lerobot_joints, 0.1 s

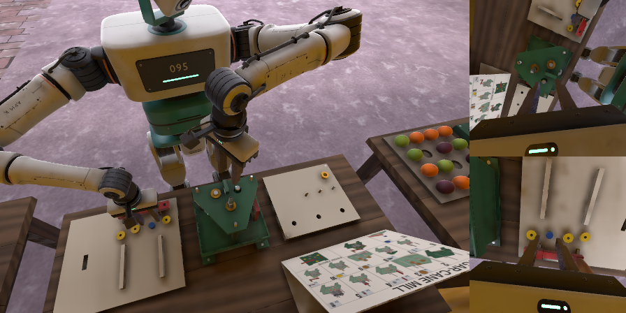R joints 79 56 -104 122 -108 74 -105, 357 -225 39, 0 0 -100, -10 -100 0, 42. L joints 115 21 -99 98 113 -87 9, 416 49 285, 0 0 -100, -91 -42 0, 40. Torso joints 387. Base. Camera 688 -46 760, -54 22 -81, 35 94 2
{"right_j1.pos": 79.4, "right_j2.pos": 55.8, "right_j3.pos": -104.3, "right_j4.pos": 121.6, "right_j5.pos": -107.9, "right_j6.pos": 73.6, "right_j7.pos": -105.2, "right_grip.pos": 33, "left_j1.pos": 115.4, "left_j2.pos": 20.7, "left_j3.pos": -99.4, "left_j4.pos": 98.3, "left_j5.pos": 113.2, "left_j6.pos": -87.0, "left_j7.pos": 9.5, "left_grip.pos": 31, "t1.pos": 386.9, "forward.pos": 0.0, "left.pos": 0.0, "turn_left.pos": 0.0}

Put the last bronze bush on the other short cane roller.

{"right_j1.pos": 79.4, "right_j2.pos": 55.8, "right_j3.pos": -104.3, "right_j4.pos": 121.7, "right_j5.pos": -107.9, "right_j6.pos": 73.6, "right_j7.pos": -105.2, "right_grip.pos": 33, "left_j1.pos": 114.5, "left_j2.pos": 29.1, "left_j3.pos": -101.5, "left_j4.pos": 104.5, "left_j5.pos": 110.7, "left_j6.pos": -86.2, "left_j7.pos": 6.9, "left_grip.pos": 33, "t1.pos": 386.9, "forward.pos": 0.1, "left.pos": 0.0, "turn_left.pos": 0.0}
